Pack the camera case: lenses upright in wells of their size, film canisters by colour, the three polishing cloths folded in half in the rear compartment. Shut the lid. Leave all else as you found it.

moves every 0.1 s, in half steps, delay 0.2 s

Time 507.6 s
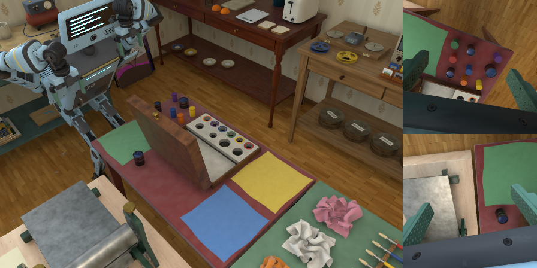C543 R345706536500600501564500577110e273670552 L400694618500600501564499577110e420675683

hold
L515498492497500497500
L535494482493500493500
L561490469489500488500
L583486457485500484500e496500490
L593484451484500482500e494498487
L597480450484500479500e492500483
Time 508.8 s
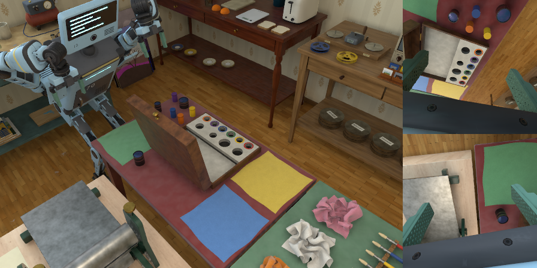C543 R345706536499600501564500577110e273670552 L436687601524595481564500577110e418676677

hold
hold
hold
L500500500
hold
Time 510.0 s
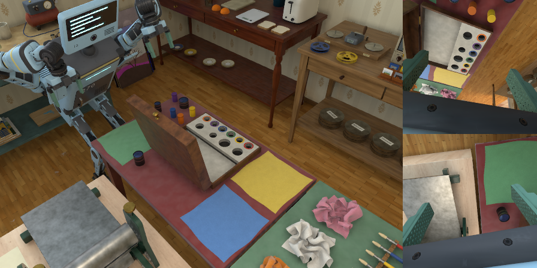C543 R343705535502600500565499576110e271671553 L442686597529593476564500577110e418677675

R471488483499508493500e469504507
R467488481499508490500e464504508
R466488480499508490500e459506508
R463486480498508489500e457508509
R460488480499508487500e454510509
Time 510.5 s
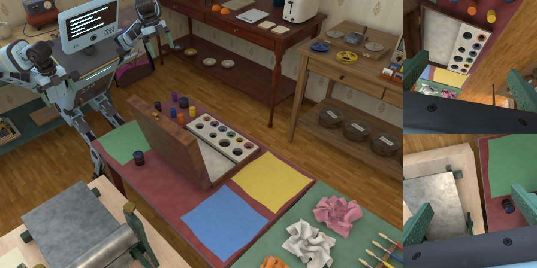C543 R337702531509600499570495572110e262671555 L442686597529593476564500577110e418677675

R457490479501508486500e451514509
R456492478501508486500e450518510
R454494479502508485500e450522510
R454496479501508483500e449526509
R456498481502508482500e449528509
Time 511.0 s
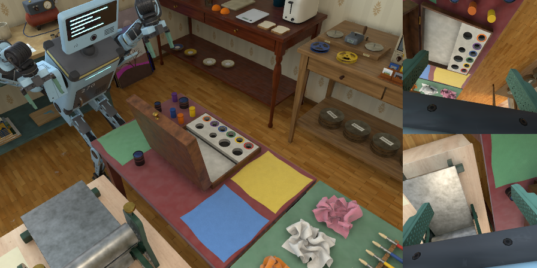C543 R326699525521598498574486566110e249675557 L442686597529593476564500577110e418677675

R456500481502508482500e450532507
R457504482504506480500e450538505
R461510484504504480500e453542502
R467512484504504480500e456546502
R471514486505502479500e462548500
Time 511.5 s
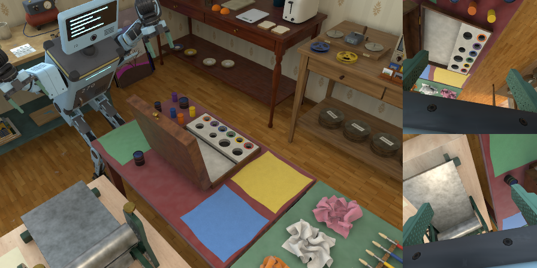C543 R313699520538592498574471560110e235683559 L442686597529593476564500577110e418677675

R475516487504500478500e463552498
R482518489504498478500e468558494
R490518492505496479500e476554492
R499520493505494479500e482554489
R506518497504494478500
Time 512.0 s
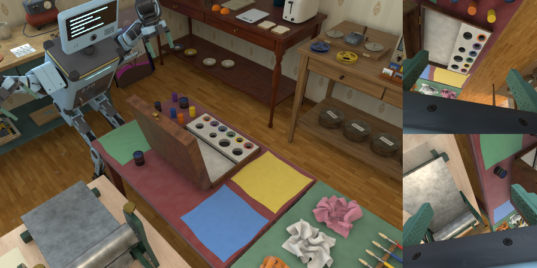C543 R306703517557582501567454558110e224698559 L442686597529593476564500577110e418677675

R513516499504492478500
R521514502504488480500e500554479
R529514506504486480500e507552475
R535510509502486482500e511550474
R539502513501488483500e517544471
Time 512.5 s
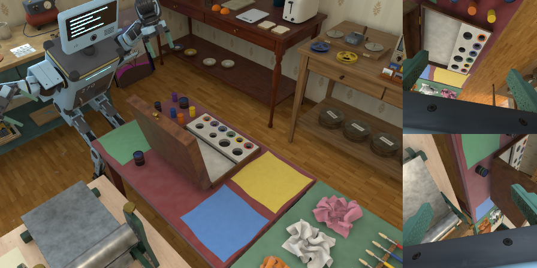C543 R308707516571570508553440560110e222712555 L442686597529593476564500577110e418677675

R542492513498494489500e527542465
R541476509493510498500e540534458
R534460502491528502500e546522456
R526446496492538500500
R520434492493542493500
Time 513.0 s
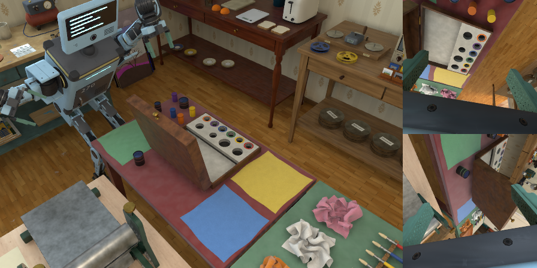C543 R320706519579560512540435564110e228724546 L442686597529593476564500577110e418677675

R523430493495540488500
R541456492492522494500
R563502492488494508500e562494468 Le500500500
R571538492488476519500e552488480
R567546499487470525500e549488483
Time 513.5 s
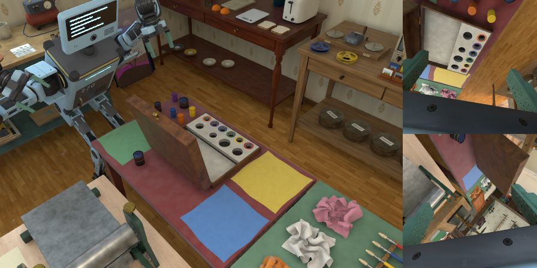C543 R328691518580557482556437553110e244726534 L442686597529593476564500577110e418677675

R563546505487470525500e549486485
R561544507486472523500e546486488
R555542507485472522500e544484489
R551538508485472522500e541482492
R546534509486474521500e538476495
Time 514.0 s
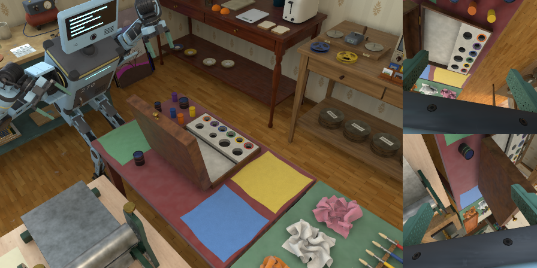C543 R346702518570571494552456574110e258722529 L442686597529593476564500577110e418677675

R542532511486476521500e537478496
R535528509485478519500e540480496
R531528507486480518500e536482497
R528526507489482518500e530480500
R524522505488482516500e528478501
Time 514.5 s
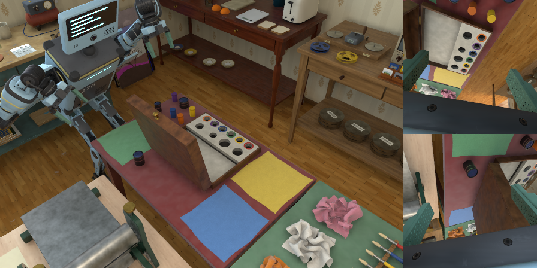C543 R358712520555583498538477589110e269717527 L442686597529593476564500577110e418677675

R520520504489484515500e521482502
R517518504491486514500e521484502
R513514502491488511500e518484502
R510512502491490511500e514484504
R508510500492492510500e514484504
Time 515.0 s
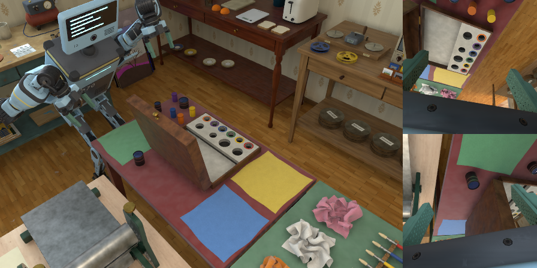C543 R364718522542591497525491596110e277712528 L442686597529593476564500577110e418677675

R507508502495492507500e513490502
R506506500497494506500e510492502
R503506500497496506500
R503502500
hold
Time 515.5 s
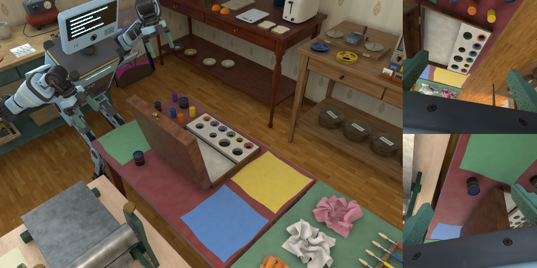C543 R366720522535594495518499598110e280708528 L442686597529593476564500577110e418677675

hold
hold
R506510497500496500468 L497508503501492501500
R513518494500492500500 L494516505501484504500
R522526491500490500500 L493526507500476508500
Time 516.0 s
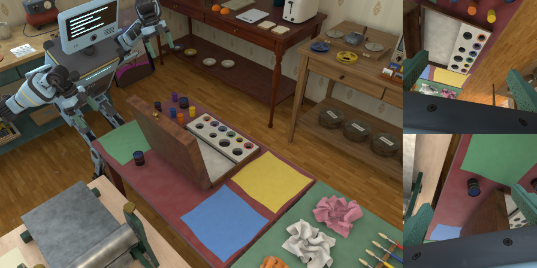C543 R367721522534594495517500599110e281708529 L442686597529593476563500577110e418677675

R525532488499490501500 L491532511500470508500
R525536488499488501500 L489534512501468510500
R526534490500486500500 L487534512501468510500
R527534489500488500500 L487534512501468510500
R527534489499488499500 L488534511499468511500
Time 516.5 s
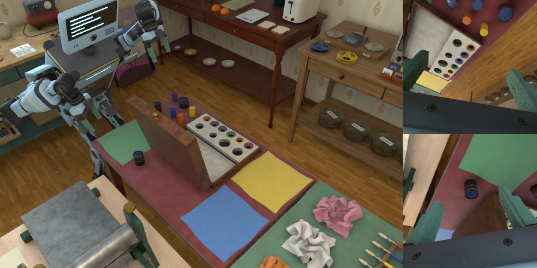C543 R373729519534594498506500600078e284711528 L440694600527595484542504591110e420679676

R525536488499488499500e513508499 L488534511499468511500e508504509
R525534488500488500500 L488534511501468510500
R526532490500488500500 L487530512501468510500
R527536489500486500500 L487534512499468511500
R527534489499486499500 L488534511499468511500
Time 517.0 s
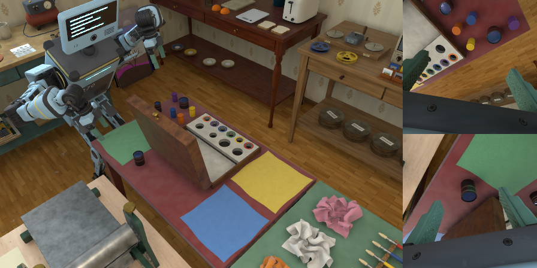C543 R380738516534594502494500600078e289714527 L436703603522597491511506599110e423681678

R529532490499488499500 L487532509501468510500
R529532490500492500500 L485532511501470510500
R532532490500496500500 L485534511501470510500
R532530490500496500500 L488534511499468511500e509506510
R530530492500496500500 L487532509499468511500
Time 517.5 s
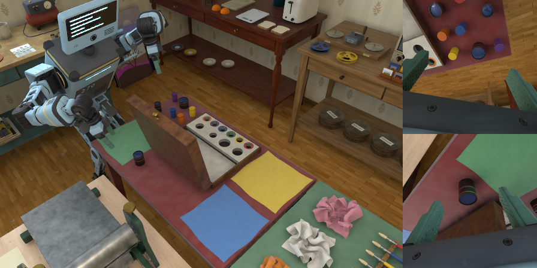C543 R388748513534594505484500599078e296718527 L432712606514599497481506598110e426684680

R530530492500496500500 L485530511501468510500
R533530492 L487532509501468510500
R533530492499496499500 L487534509501468510500
R531530493 L487532509501470510500
R526522493500498500500 L488524508500476508500
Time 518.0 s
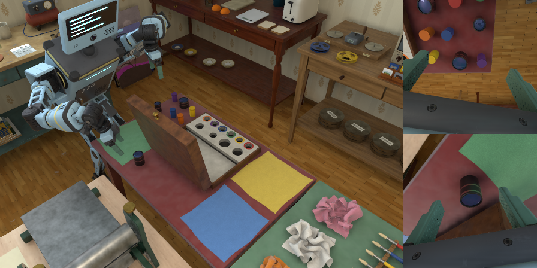C543 R396756511533594507480500598078e305721529 L429721609506600500451503587110e429687683

R517516495500498500500 L493516504500484506500
L497508503500492503500
R503502500
L500500500
hold
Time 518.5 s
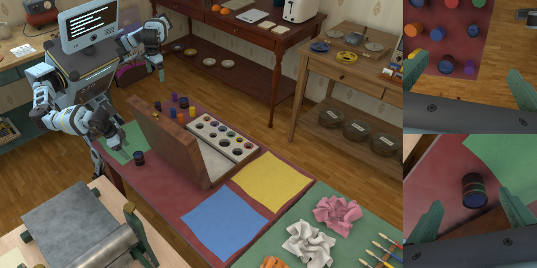C543 R401761510534594507478500598078e311724530 L427726610500600500438500578110e431689685

L500504500500500500460
R504502502 L497518500500500500460
R511506503 L496536498500500500460
R521512505 L494554497500500500470e510514505
R525514507 L493568495
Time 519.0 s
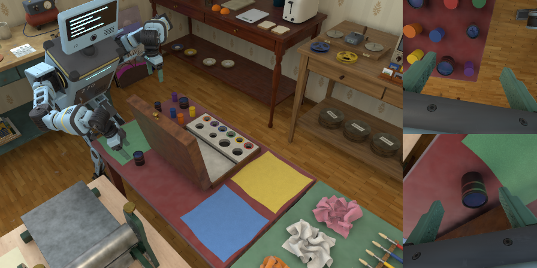C543 R402761510534594507478500598078e311724531 L426729610500600500438500578083e432690685

R526514508 L492572497
R525514507 L492574497
R522518507 L492574497499500501500
R518520505e515500508 L492574497e511526501
R514524504 L494574497
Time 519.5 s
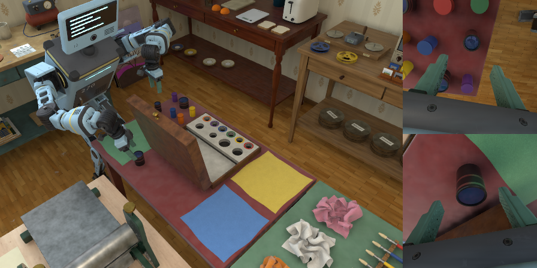C543 R409765512534594507478500598078e317725533 L424748609500600500438500578060e435696685

R510524502 L496574498
R507530502 L499574499
R504528502 L500572500
R503522500 L500556500
R503516500 L500538500
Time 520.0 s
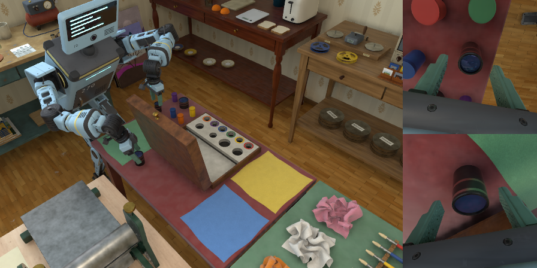C543 R412772513534594507478500598078e320727534 L423768609500600500438500578060e439705684

L500518500e499500496
R500502500 Le497494497
hold
hold
R503500500500500500493 L500500500500500500493
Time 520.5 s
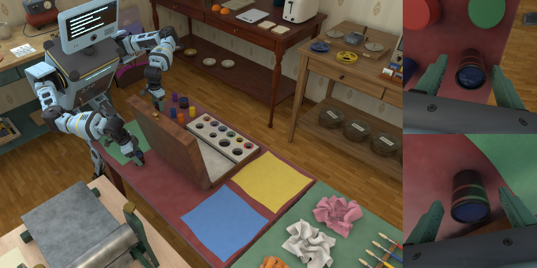C543 R412775513534594507478500598078e321729534 L423775609500600500438500578060e439708683

R506502500
R504502502501500501493 L500500500500500500493
R500502500501500501493
R500500500 L500500500500500500493
R500500500499500499493
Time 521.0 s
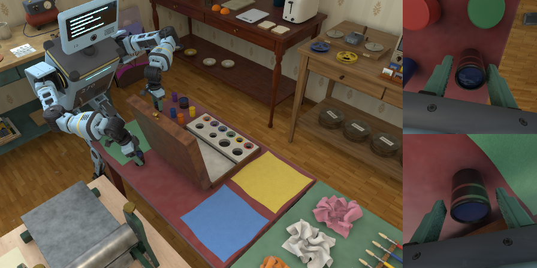C543 R413775513533594508478500598065e322729535 L423775609500600500438500578047e439708683

L500500500500500500493
R500500500499500501493
L500500500500500500493
R500500500500500500493
L500500500500500500493
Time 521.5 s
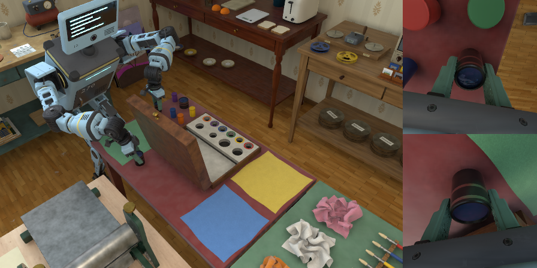C543 R413775513533594507478500598050e322729535 L423775609500600500438500578035e439708684

R500500500500500500493
hold
R500500500500500500493
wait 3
R497488500 L500476500500504500500
R493474498 L500450500500510500500
R486458499 L498426504500516500500
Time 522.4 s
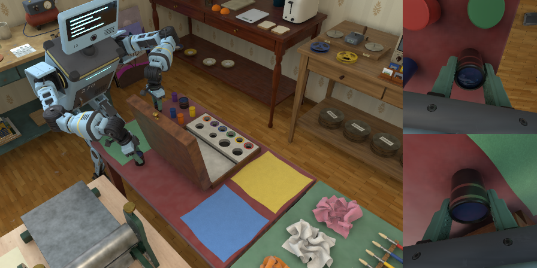C543 R413775513533594507478500598048e322729535 L423775609500600500438500579035e440708684

R479454503501502499500 L498416510500520500500
R471458510501504499500 L498432513500526500500
R464466517500506500500 L498460513500530500500
R459470521501506501500e451482482 L499480511500532500500e499490511
R457470521501506501500e448480485 L498486510500532500500
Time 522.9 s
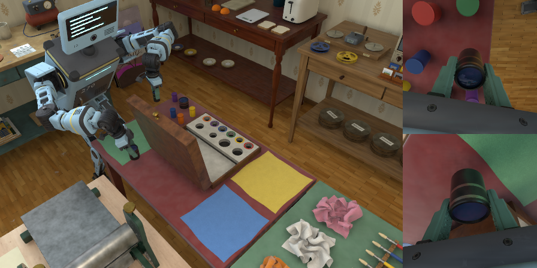C543 R407765515534594507480500598048e316726533 L423757611500600500454500589035e438702686

R458470519500508500500 L497488511500532500500
R459474521500508500500 L497488511500534500500
R459474523500506500500 L498490513500534500500
R462474526501506501500 L499490514499534499500
R463476531503508500500 L496490514499534499500
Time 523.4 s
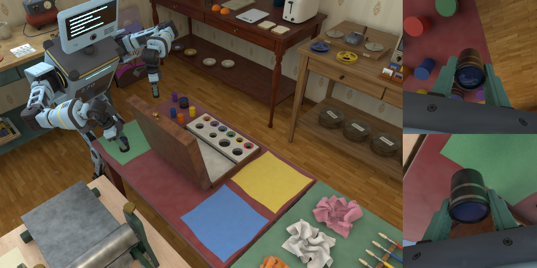C543 R396758520534594504487500599048e303722528 L422753613500600500484500599035e438701689

R467480535501508499500 L496490514500532500500
R471482537500510500500 L498490515501532499500
R474484540500512500500e475486499 L498488515501534499500e500500506
R475486544501510501500e477484499 L498490515500534500500e501498516
R475488547501510501500 L496490517500532500500
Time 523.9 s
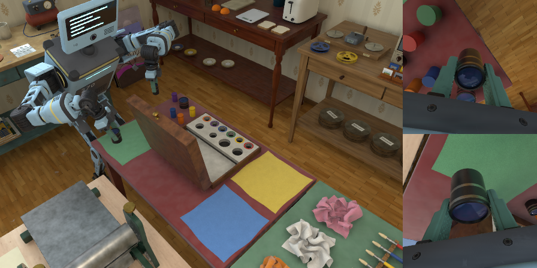C543 R387752529535594501496500600048e293720527 L422751617500600500516500599035e440702692

R476486548500512500500 L496490517500532500500
R476488548500512500500 L496490514500534500500
R478488547500510500500 L496490514500534500500
R478488547501510501500 L498490515500534500500
R478488547501512501500 L498490515500532500500
